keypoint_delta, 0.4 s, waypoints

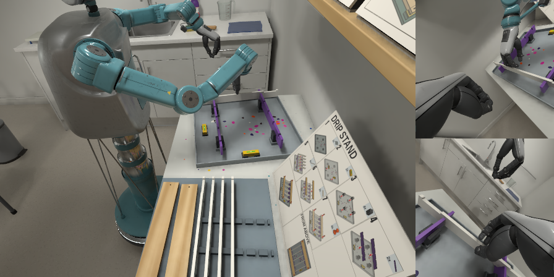R 85 559 985, -3 100 1, -4 -1 100, 14, tips 15 32 125, 22 62 125, 3 62 125. L -16 463 1165, 0 100 0, -99 0 14, 0, tips 14 -42 123, 21 -50 125, 4 -49 124. Base. Camera 675, -5 65 76, 100 8 0

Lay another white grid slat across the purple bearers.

R492502313465500551498487553t500498500i499501501m501502500 L500500499500500501500500501t502489496i499508497m500503499
